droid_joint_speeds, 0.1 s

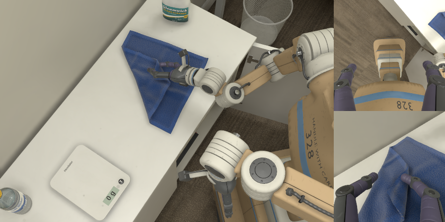R joints 0 23 -19 113 69 -51 119, 433 -495 790, 66 -60 -45, -74 -45 -49, 44, tips 0 -31 146, 0 30 146. L joints 156 -18 -144 67 4 85 -46, 362 -8 1111, -7 0 -100, 0 -100 0, 126, tips 0 75 146, 0 -74 147. Torso joints 412. Camera 490 146 1996, -5 -37 -93, -98 20 -3

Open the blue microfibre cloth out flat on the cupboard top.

[-0.27, 0.44, 0.07, 0.37, -0.43, -0.24, -0.03, 0.65, 0.000, 0.000, 0.000, 0.000, 0.000, 0.000, 0.00, 0.00, 0.00, 0.00, 0.00, 0.00, 0.00, 0.00, 0.000, 0.000, 0.000, 0.000, 0.000, 0.000, 0.000]
